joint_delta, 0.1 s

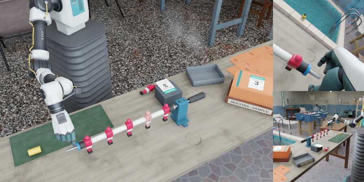R joints 30 35 78 22 -74 15, 555 -512 164, 0 0 -100, 92 -38 -1, 33, tips 15 14 125, 15 80 125, 6 43 74, -10 40 66, -21 39 59. Torso joints 387. Base. Camera 1233 -856 1060, -49 56 -67, 77 64 -2

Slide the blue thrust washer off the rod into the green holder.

R529460435462538481493t501505500i500495500m500500499r500500500l500500501 B500500500
